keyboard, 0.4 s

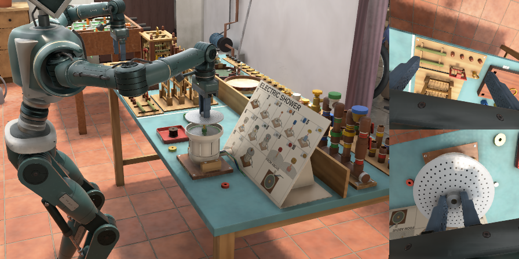R 32 588 1468, 1 100 1, -40 -1 92, 23. L -335 538 2042, 0 100 0, -39 0 92, 110. Base. Camera 791, 0 41 91, 100 0 0

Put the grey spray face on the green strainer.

R> f18 w1 x23
